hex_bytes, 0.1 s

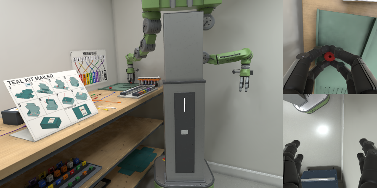R 760 333 1510, 0 100 0, 51 0 86, 126, tips 18 -74 147, 18 74 147, -18 74 147, -18 -74 147. L -122 335 2109, 0 100 0, -37 0 -93, 0, tips 19 4 147, 18 -7 147, -18 -4 147, -18 7 147. Base. Camera 370, -1 22 98, 100 5 0

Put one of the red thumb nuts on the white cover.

8008008008008008000008008008008008008008008008008008008008008017E3800800800FFF800800800800800800800800800800800800800800800
